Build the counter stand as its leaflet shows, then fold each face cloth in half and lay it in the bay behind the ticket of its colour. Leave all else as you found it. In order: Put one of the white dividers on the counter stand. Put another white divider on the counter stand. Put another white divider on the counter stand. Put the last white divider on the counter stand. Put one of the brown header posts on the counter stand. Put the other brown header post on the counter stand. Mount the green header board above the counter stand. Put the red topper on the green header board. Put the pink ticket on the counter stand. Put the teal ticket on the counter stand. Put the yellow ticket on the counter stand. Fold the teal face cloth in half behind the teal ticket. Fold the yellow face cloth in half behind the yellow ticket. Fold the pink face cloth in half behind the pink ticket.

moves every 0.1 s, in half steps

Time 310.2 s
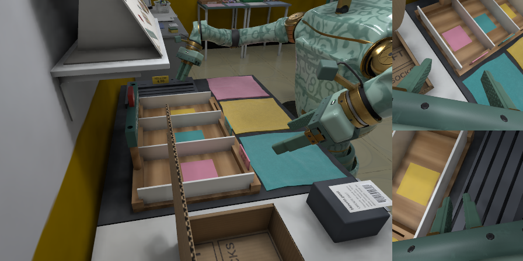C534 R482603496458582462433500574019e550579570 L545572348442571540557500582083e642565332

R456500560500526502500
R458502562500528500500
R460502561500526500500
R460500563500526502500
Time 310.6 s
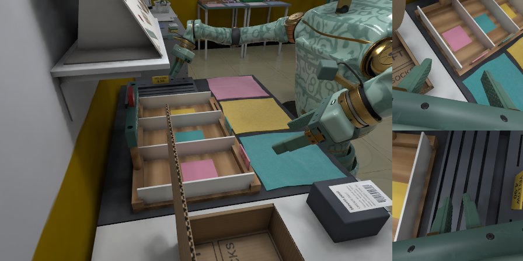C534 R473604509451582471449500586019e551578572 L545572348442571540557500582083e642565332

R462502565500528500500
R464506565502528500500
R466510564502526502500
R469514560500524500500
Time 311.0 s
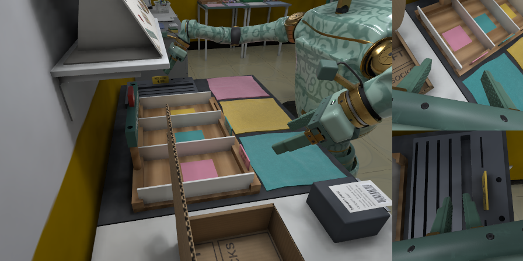C534 R464605524446582482468500595019e552577574 L545572348442571540557500582083e642565332

R471518556500522500500
R477516543500518502500
R485512530502514502500
R494504515
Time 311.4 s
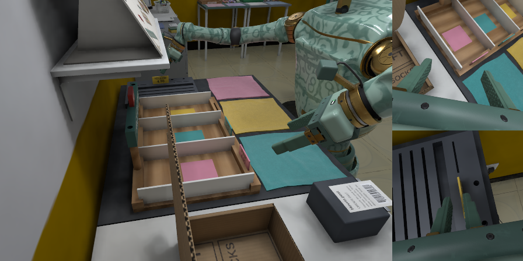C534 R459609534443582490482500598019e553578574 L545572348442571540557500582083e642565332

R499500504500502500500
hold
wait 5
R502500498
hold
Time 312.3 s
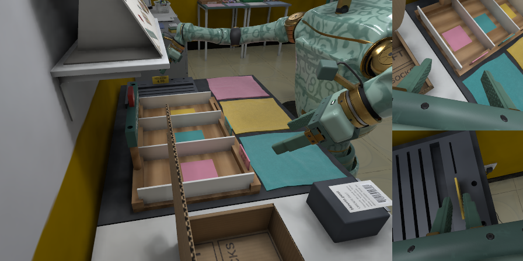C534 R459609534443582490483500599019e553578573 L545572348442571540557500582083e642565332

hold
hold
R498504502
R496512501
R494522499
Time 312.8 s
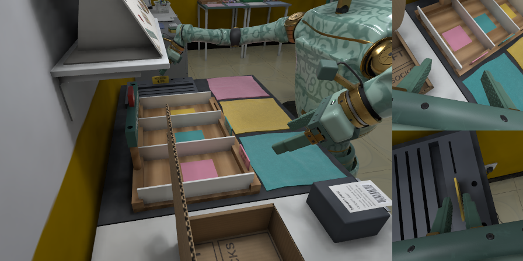C534 R458611534443582490483500599019e552579573 L545572348442571540557500582083e642565332

R494528499
R492528501
R492526501
R494522499
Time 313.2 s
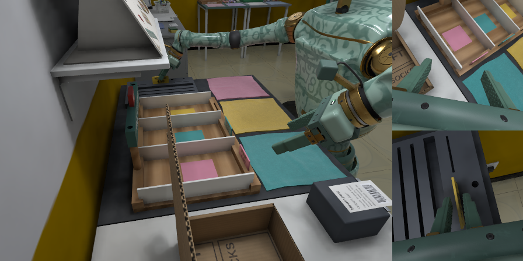C534 R456618534444582490483500599019e552581571 L545572348442571540557500582083e642565332

R496516499
R498508500
hold
R502498500
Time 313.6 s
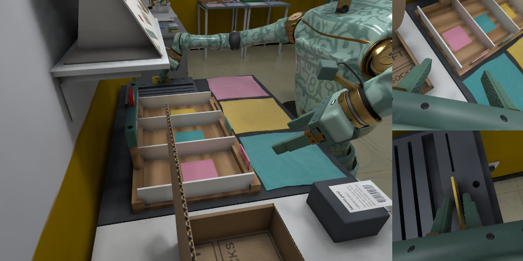C534 R456619534443582490483500599019e552582570 L545572348442571540557500582083e642565332

R502498500500500500481
hold
hold
hold
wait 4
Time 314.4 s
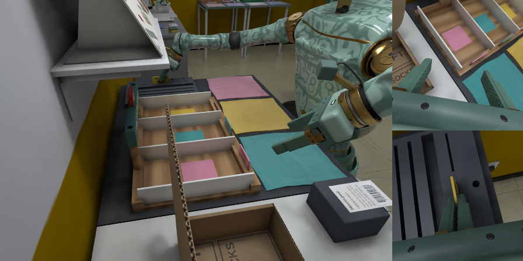C534 R456619534444582490483500599003e552582570 L545572348442571540557500582083e642565332

R500494500
R500492500
R502488500
R502486500
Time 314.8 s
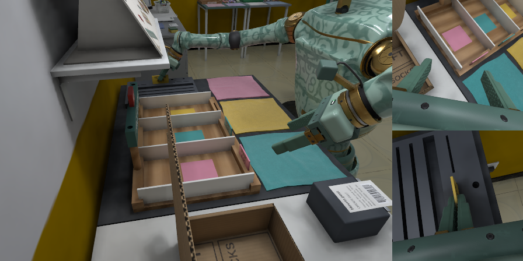C534 R456618534444582491483500599003e552582571 L545572348442571540557500582083e642565332

R502482500
R502480500
R500476500
R500472500
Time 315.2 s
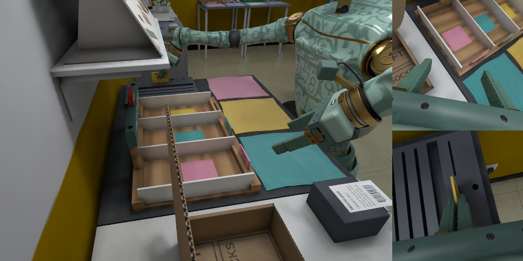C534 R456613534444582490483500599003e551580571 L545572348442571540557500582083e642565332

R502466500
R502462502
R500460500
R500462498
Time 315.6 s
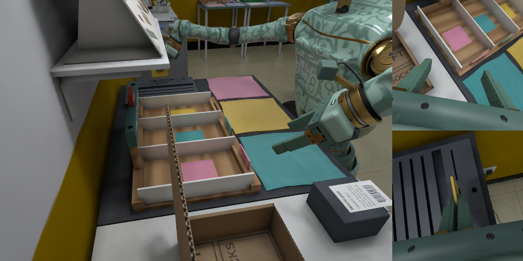C534 R456605534444582490483500599003e550577571 L545572348442571540557500582083e642565332

R505474495500496500500
R510486489500490500500
R515490482500484500500
R518490474500480500500
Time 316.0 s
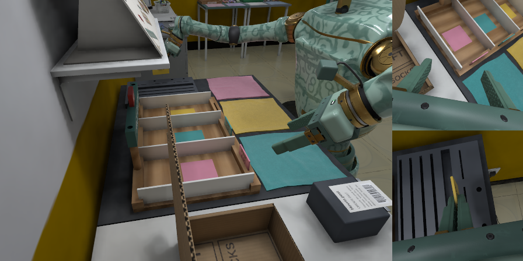C534 R458602531445582485474500597003e550576571 L545572348442571540557500582083e642565332

R523488469500478500500
R525488469500476500500
R525488469498474500500
R527490468498474500500
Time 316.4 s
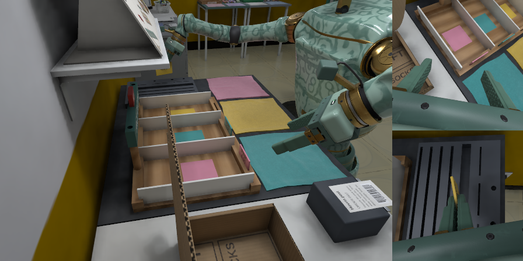C534 R463599524448582475456500590003e551576573 L545572348442571540557500582083e642565332

R529490468500474500500
R529492466500474500500
R529494466500474500500
R529496466500474500500
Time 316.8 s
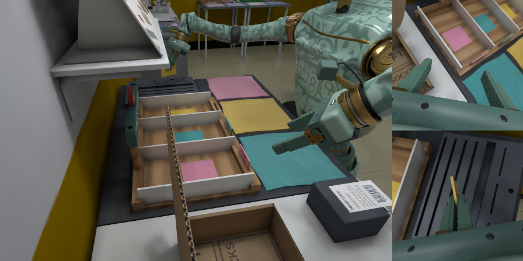C534 R470598516454582465439499580003e552576573 L545572348442571540557500582083e642565332

R533498467500474498500
R535498467500474498500
R537498467498474500500
R539500468498474500500
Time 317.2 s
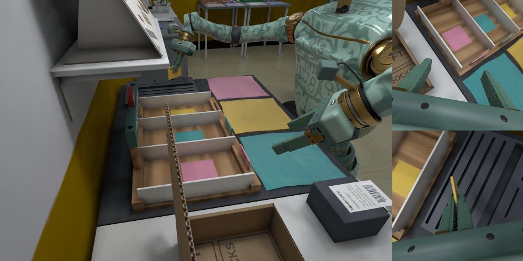C534 R478598508462582457425500566003e552577574 L545572348442571540557500582083e642565332

R541500470500474500500
R543498470500474500500
R545498470500474498500
R545500470500474498500
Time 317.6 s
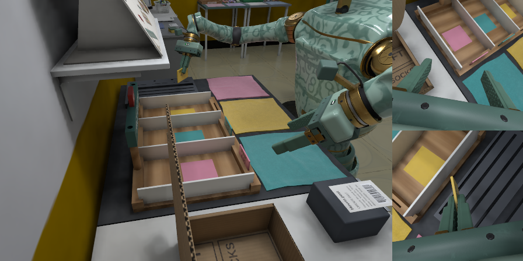C534 R487598502472582450413500550003e553578574 L545572348442571540557500582083e642565332

R547500471500476500500
R547500471500476500500
R547498469500474498500
R548500467498474498500
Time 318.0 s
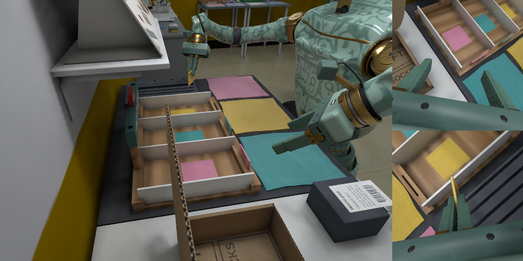C534 R497598495482582446405500532003e553578574 L545572348442571540557500582083e642565332

R548500467498474500500
R548500467500474500500
R546500467500474500500
R544500464500474500500
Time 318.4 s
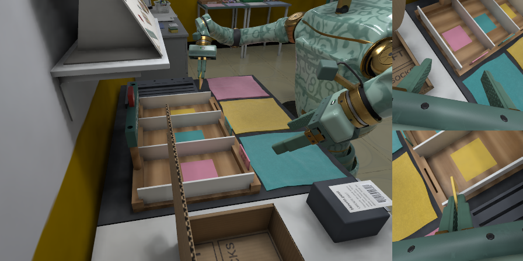C534 R507598487493582443401500513003e552580572 L545572348442571540557500582083e642565332

R542500462500474498500
R541500460500474500500
R537500457500474500500
R535502455500476500500
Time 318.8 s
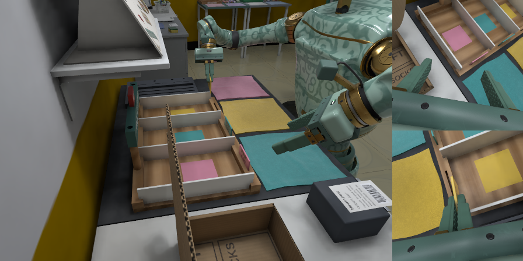C534 R516599477505582443400501493003e549581567 L545572348442571540557500582083e642565332

R532506448500480500500
R529514444498484500500
R520530448
R515542458500498500500
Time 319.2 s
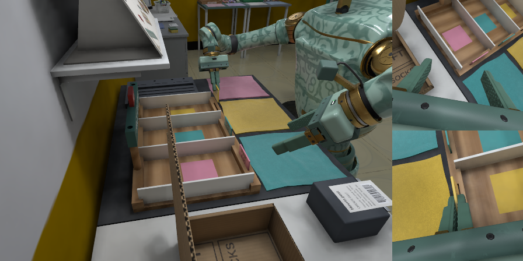C534 R521604466510582443401501483003e545584558 L545572348442571540557500582083e642565332

R508542477
R503534494
R502520500
hold
